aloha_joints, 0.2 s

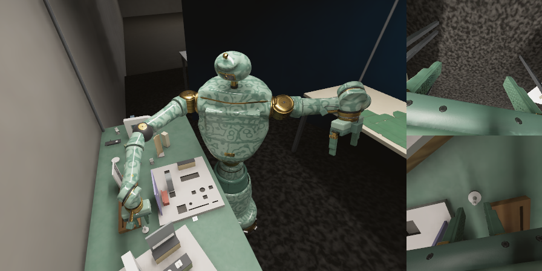R joints 95 33 -109 51 -104 87 -38, 616 -333 78, 0 0 -100, 50 -87 0, 33. L joints 66 96 -20 125 163 -150 130, 314 453 367, 20 16 -97, -60 80 0, 110. Torso joints 326. Base. Camera 995 62 908, -76 -19 -62, -21 98 -5
[1.151, 1.682, -0.357, 2.190, 2.852, -2.618, 2.268, 1.00, 1.660, 0.574, -1.900, 0.899, -1.812, 1.517, -0.667, 0.30, 0.326, 0.000, 0.000, 0.000]

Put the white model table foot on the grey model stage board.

[1.148, 1.679, -0.353, 2.190, 2.854, -2.621, 2.271, 1.00, 1.621, 0.556, -1.893, 0.859, -1.807, 1.487, -0.673, 0.30, 0.326, 0.000, 0.000, 0.000]
